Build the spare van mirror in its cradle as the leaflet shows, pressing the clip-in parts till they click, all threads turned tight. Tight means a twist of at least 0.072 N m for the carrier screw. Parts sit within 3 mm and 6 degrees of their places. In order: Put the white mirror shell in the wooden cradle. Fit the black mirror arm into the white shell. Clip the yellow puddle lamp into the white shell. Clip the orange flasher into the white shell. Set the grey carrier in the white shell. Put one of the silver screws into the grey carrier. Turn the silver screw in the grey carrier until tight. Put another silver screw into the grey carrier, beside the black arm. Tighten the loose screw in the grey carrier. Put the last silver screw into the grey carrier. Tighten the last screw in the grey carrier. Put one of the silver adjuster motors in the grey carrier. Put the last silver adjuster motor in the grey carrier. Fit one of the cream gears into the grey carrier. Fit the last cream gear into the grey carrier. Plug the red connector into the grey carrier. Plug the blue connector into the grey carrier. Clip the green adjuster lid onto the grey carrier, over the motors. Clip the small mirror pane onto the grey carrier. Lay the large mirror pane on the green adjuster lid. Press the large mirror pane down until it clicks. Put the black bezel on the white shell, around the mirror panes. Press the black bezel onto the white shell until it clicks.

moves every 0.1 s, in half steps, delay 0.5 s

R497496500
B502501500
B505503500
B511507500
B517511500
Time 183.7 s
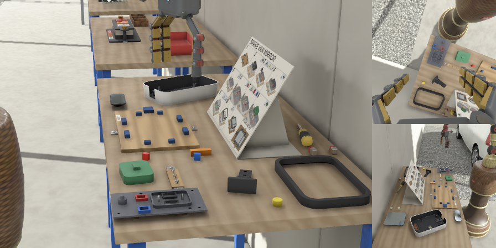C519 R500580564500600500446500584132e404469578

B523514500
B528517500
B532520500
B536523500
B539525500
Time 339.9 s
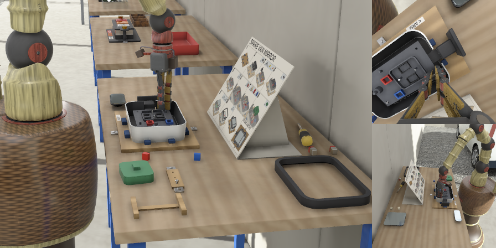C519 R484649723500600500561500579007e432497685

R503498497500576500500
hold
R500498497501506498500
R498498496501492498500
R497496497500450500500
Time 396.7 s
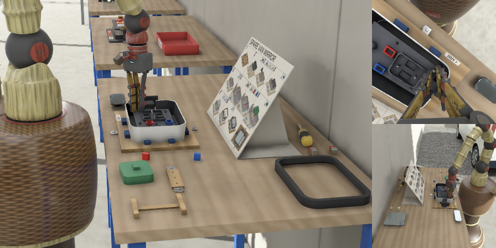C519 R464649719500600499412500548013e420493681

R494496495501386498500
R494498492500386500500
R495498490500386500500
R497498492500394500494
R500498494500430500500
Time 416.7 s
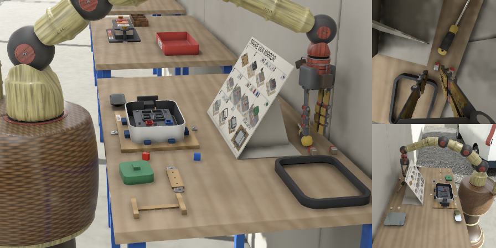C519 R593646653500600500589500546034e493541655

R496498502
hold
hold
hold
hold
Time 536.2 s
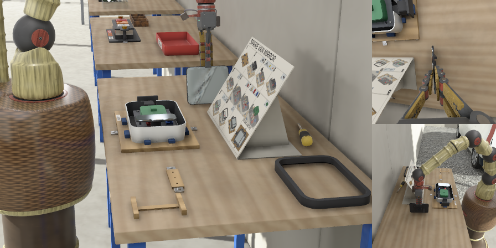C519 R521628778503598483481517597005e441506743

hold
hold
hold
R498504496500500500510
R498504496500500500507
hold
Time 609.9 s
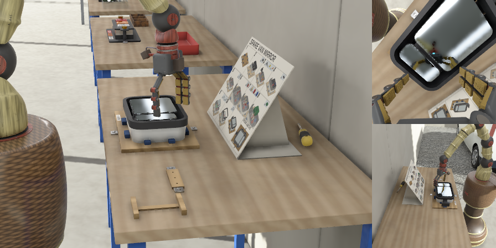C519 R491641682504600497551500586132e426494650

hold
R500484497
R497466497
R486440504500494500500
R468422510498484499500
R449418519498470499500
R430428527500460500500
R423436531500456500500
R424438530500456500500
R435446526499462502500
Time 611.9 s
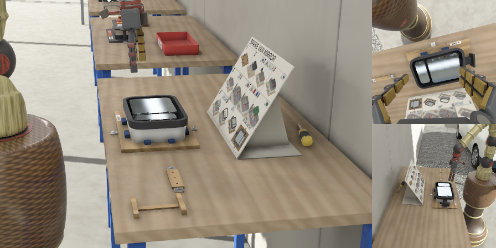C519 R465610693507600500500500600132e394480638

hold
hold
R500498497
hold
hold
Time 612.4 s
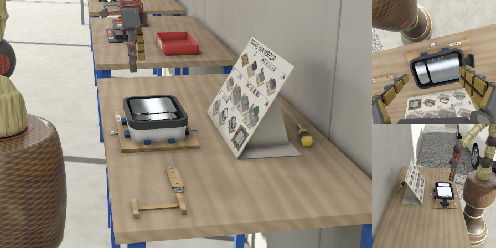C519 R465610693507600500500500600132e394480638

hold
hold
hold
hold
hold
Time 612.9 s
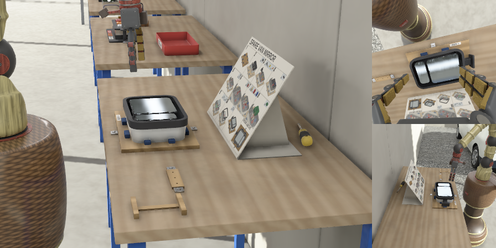C519 R465610693507600500500500600132e394480638

hold
hold
hold
hold
hold
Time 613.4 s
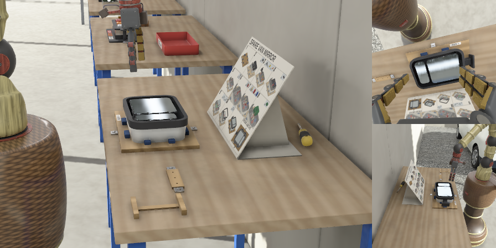C519 R465610693507600500500500600132e394480638

done
